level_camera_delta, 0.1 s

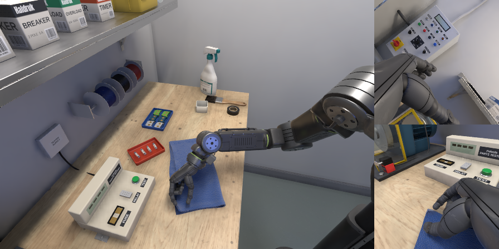R -27 565 317, 5 75 -66, -100 0 -8, 15, tips 12 20 105, 13 59 106, 5 37 62, -8 34 55, -18 33 50. L 56 195 -205, -55 -17 81, 82 6 57, 81, tips 13 10 103, 18 -89 104, 3 -89 105, -11 -90 102, -24 -88 86. Camera 1501, -1 63 77, 100 2 0

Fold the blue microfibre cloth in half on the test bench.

R511467517500503500501t500498500i500501500m500500500r500500499l500500499 L500500500500500500500
